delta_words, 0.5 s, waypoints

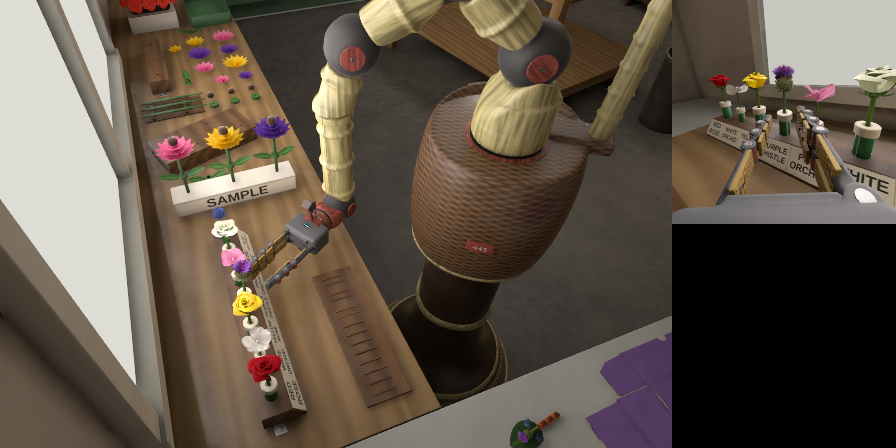R -157 825 619, -60 1 -80, -80 0 60, 40. Base. Camera 1772, 0 73 68, 100 0 0

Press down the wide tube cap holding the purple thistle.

R left 27 down 1 near 34 tipaway 0 B500500500
